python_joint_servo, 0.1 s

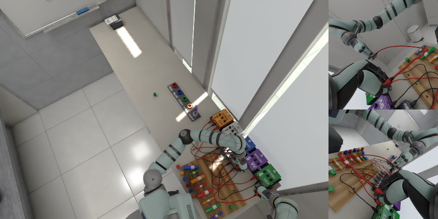R joints 94 54 -44 80 147 -108 -3, 557 -121 258, -1 0 -100, 0 100 0, 9, tips 12 28 105, 17 49 106, 4 49 105. L joints 100 45 -48 77 141 -102 0, 557 38 259, -1 0 -100, 0 100 0, 9, tips 13 -27 104, 18 -48 105, 4 -49 105. Torso joints 161. Base. Camera 178 14 1509, 15 40 -90, 86 -50 -8
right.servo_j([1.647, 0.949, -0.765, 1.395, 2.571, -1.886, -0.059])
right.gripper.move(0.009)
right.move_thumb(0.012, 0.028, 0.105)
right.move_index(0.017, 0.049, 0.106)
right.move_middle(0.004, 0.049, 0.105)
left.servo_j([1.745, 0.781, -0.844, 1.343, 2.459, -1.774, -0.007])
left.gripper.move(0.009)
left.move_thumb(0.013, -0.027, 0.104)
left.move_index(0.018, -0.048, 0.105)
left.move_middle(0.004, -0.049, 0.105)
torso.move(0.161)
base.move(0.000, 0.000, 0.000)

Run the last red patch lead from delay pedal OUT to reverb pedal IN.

right.servo_j([1.708, 0.990, -0.761, 1.441, 2.604, -1.896, -0.011])
right.gripper.move(0.000)
right.move_thumb(0.014, 0.046, 0.098)
right.move_index(0.017, 0.037, 0.101)
right.move_middle(0.004, 0.042, 0.102)
left.servo_j([1.798, 0.809, -0.820, 1.386, 2.481, -1.803, 0.055])
left.gripper.move(0.000)
left.move_thumb(0.015, -0.045, 0.098)
left.move_index(0.017, -0.036, 0.101)
left.move_middle(0.004, -0.043, 0.102)
torso.move(0.140)
